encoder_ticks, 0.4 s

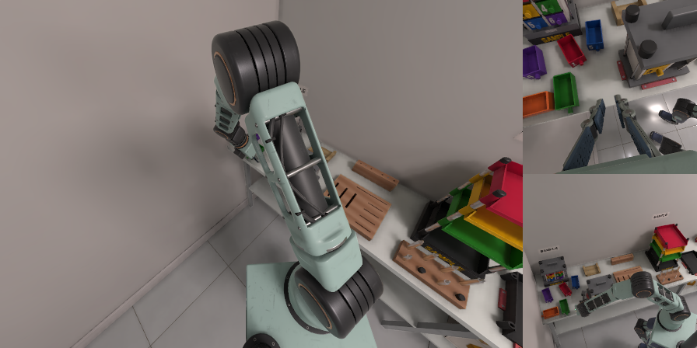R joints -31 38 -7 103 -38 42 -79, 550 106 58, 26 -40 -88, -73 -67 9, 24. Torso joints 338. Base. Camera -4 131 647, 63 -3 -78, -6 -100 0
1695,2483,1973,3217,1619,2523,1152,24,338,0,0,2048

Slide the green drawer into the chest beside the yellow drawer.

1759,2623,2058,2919,1717,2690,1010,24,338,0,0,2048
